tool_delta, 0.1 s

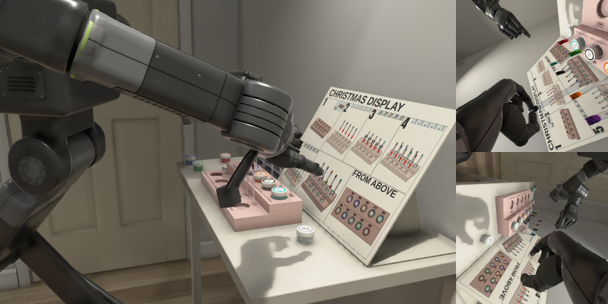R 127 190 611, 77 50 40, -47 0 88, 25, tips 15 19 125, 15 75 126, 6 43 74, -10 40 66, -21 39 59. L 98 128 907, 94 27 22, -25 8 96, 1, tips 17 -35 106, 19 -56 107, 6 -46 63, -10 -43 56, -22 -42 51. Base. Camera 367, 0 26 96, 100 0 0

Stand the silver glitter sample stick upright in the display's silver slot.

R500500500500500500501t500500500i500500500m500500500r500500500l500500500 L538503477501483501499t500494498i501505498m500501501r500501500l501501501 B500500500
